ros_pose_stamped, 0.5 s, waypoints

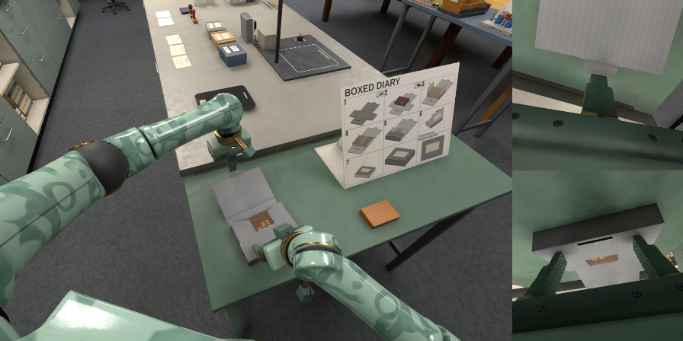R 367 41 44, 43 39 -82, -68 74 0, 90. L 552 211 61, 1 0 -100, -68 74 0, 0. Base. Camera 112 20 610, 62 17 -76, 26 -97 0
right_pose: {position: {x: 0.3670, y: 0.0407, z: 0.0441}, orientation: {x: -0.346, y: 0.888, z: 0.109, w: 0.282}}
right_gripper: {position: 0.0896}
left_pose: {position: {x: 0.5520, y: 0.2112, z: 0.0613}, orientation: {x: -0.362, y: 0.932, z: 0.000, w: 0.006}}
left_gripper: {position: 0.0000}
base: {forward: 0.0000, left: 0.0000, turn_left: 0.000}

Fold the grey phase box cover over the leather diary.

right_pose: {position: {x: 0.3670, y: 0.0397, z: 0.0360}, orientation: {x: -0.345, y: 0.890, z: 0.103, w: 0.278}}
right_gripper: {position: 0.0897}
left_pose: {position: {x: 0.5479, y: 0.2060, z: 0.0299}, orientation: {x: -0.362, y: 0.932, z: -0.001, w: 0.002}}
base: {forward: 0.0001, left: 0.0000, turn_left: 0.000}
